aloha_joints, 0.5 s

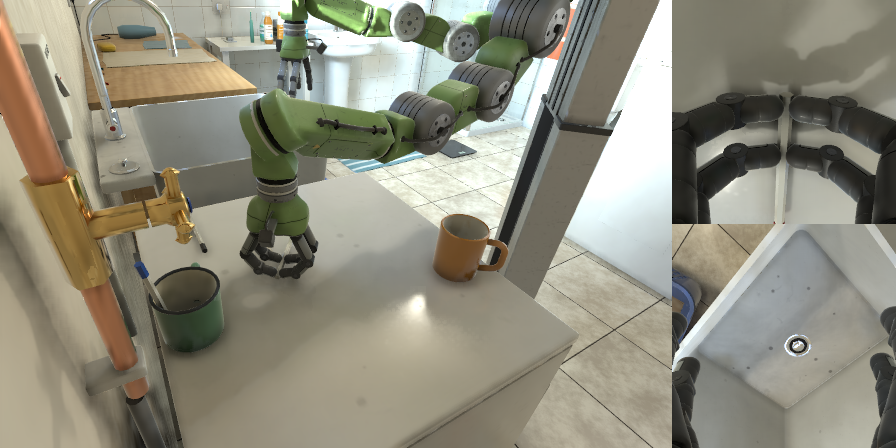R joints -26 59 35 14 127 139 63, 632 73 982, 0 0 -100, 0 100 0, 126, tips 18 -74 147, 18 74 147, -18 74 147, -18 -74 147. L joints 54 46 20 40 129 135 -95, 431 682 858, 0 0 -100, 99 17 0, 3, tips 18 10 130, 18 -8 130, -18 -9 130, -18 9 130. Torso joints 624. Camera 228 1138 1291, 20 -80 -56, -96 -27 5
[0.942, 0.811, 0.351, 0.697, 2.260, 2.354, -1.650, 0.02, 0.018, 0.010, 0.130, 0.018, -0.008, 0.130, -0.018, -0.009, 0.130, -0.018, 0.009, 0.130, -0.453, 1.036, 0.608, 0.249, 2.214, 2.426, 1.096, 1.00, 0.018, -0.074, 0.147, 0.018, 0.074, 0.147, -0.018, 0.074, 0.147, -0.018, -0.074, 0.147, 0.624]

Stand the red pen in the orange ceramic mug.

[0.918, 0.478, 0.853, 0.807, 1.869, 2.641, -1.901, 0.00, 0.018, 0.006, 0.128, 0.018, -0.001, 0.126, -0.018, -0.001, 0.126, -0.018, 0.001, 0.126, -0.453, 1.033, 0.612, 0.249, 2.213, 2.426, 1.095, 1.00, 0.018, -0.074, 0.147, 0.018, 0.074, 0.147, -0.018, 0.074, 0.147, -0.018, -0.074, 0.147, 0.625]
